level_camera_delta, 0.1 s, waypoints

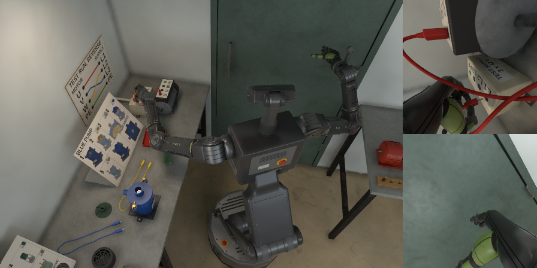R 553 957 1225, -72 17 67, 69 19 70, 96, tips 15 -12 123, 21 106 124, 4 106 125, -13 107 122, -28 104 102. L -439 1291 1270, -79 58 20, -29 -6 -96, 2, tips 18 -35 106, 18 -57 108, 6 -45 63, -10 -43 56, -22 -42 51. Base. Camera 2220, -2 80 61, 100 3 0

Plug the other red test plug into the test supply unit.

R501500500 L500501500505497506498t501490494i502510494m500501500r500499499l500500500 B500500500
